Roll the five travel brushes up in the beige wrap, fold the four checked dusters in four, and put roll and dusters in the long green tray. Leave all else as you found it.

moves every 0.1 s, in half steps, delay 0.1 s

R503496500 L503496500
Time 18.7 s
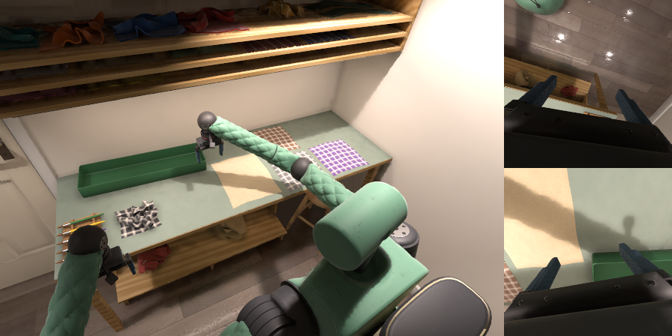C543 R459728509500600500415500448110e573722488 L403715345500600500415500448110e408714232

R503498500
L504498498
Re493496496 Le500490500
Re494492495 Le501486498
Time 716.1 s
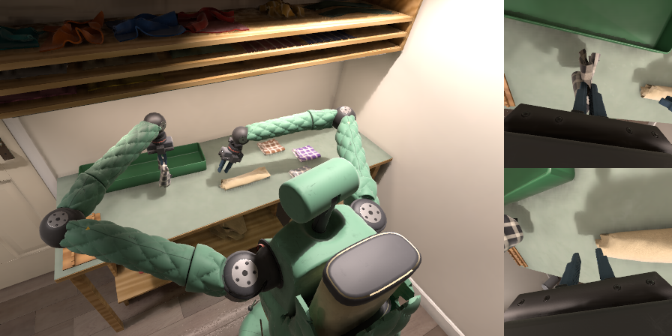C543 R474740498458589480580546539029e621676529 L409717485500600500594500534006e372674364

L488484548
L484482552500498500500e514492554
L484484552e516490556
L486488554503498500500e516496558
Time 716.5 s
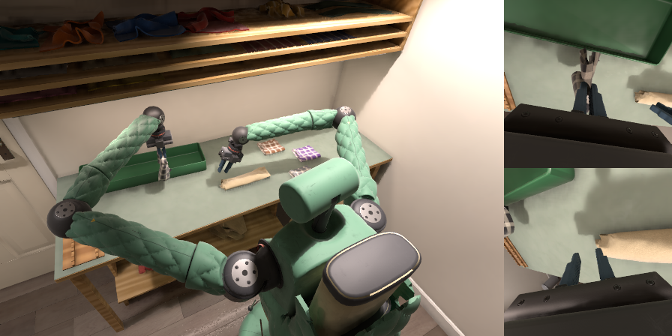C543 R474740498458589480580546539029e621676529 L406714495500600499594500535006e374672373

L483494557e516502561
L481498562e519504567
L479498564e523502572
L478500566e526504575
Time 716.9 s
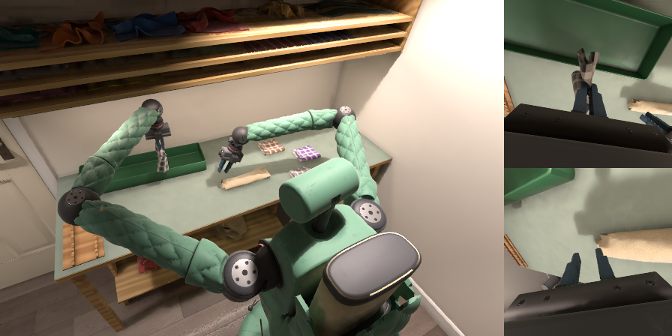C543 R474740498458589480580546539029e621675529 L401713507501600500593499536006e378671383

L481498562e527504573
L483498557502498501500
L484496549
L487498539
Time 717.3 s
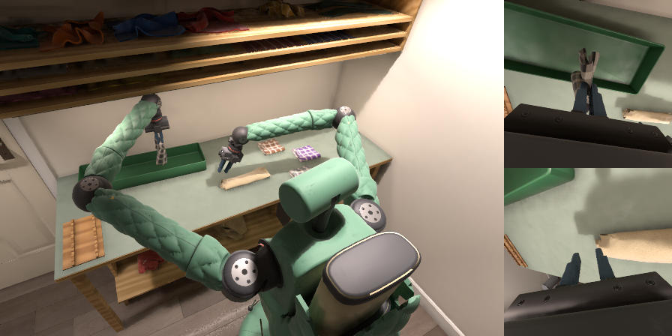C543 R474740498458589480580546539029e621676529 L397714522501600500593499536006e382671396

L495498522
hold
hold
hold
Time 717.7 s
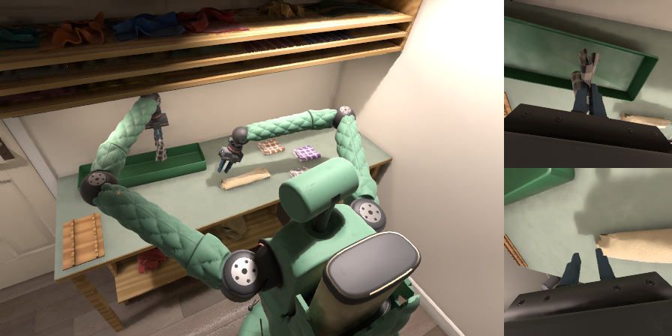C543 R474740498458589480580546539029e621675529 L394714527501600500593499537006e385671400

L503496500
hold
L504496501
hold
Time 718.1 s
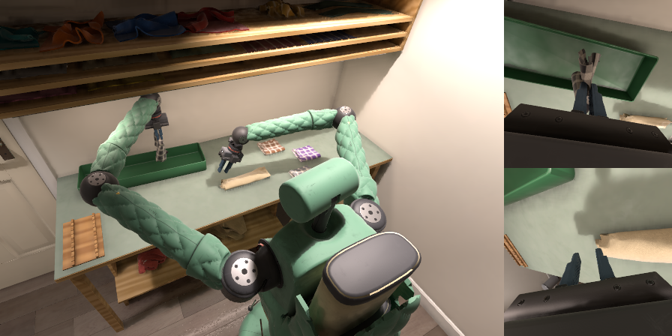C543 R474740498458589480580546539029e621675529 L395714527500600501593499537006e385671401

L503496500
hold
hold
hold
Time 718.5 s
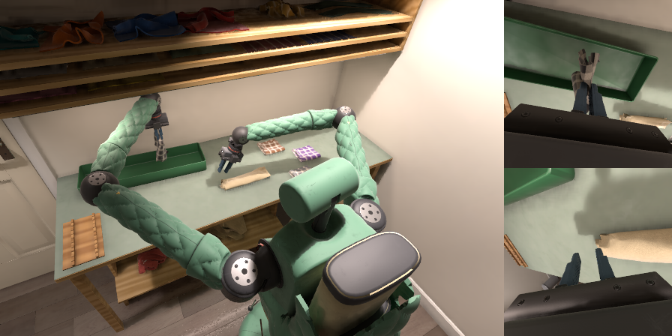C543 R474740498458589480580546539029e621675529 L395714528500600501593499537006e385671401

hold
hold
hold
hold
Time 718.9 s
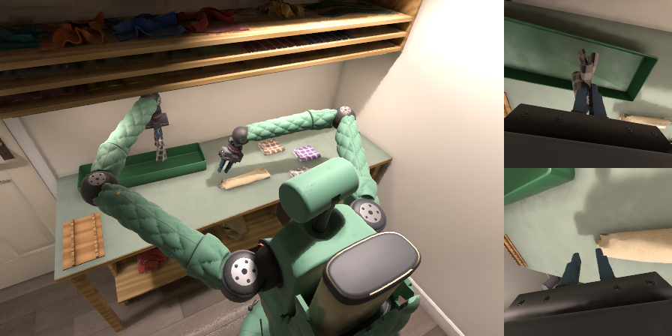C543 R474740498458589480580546539029e621675529 L395714528500600501593499537006e385671401

hold
hold
hold
hold
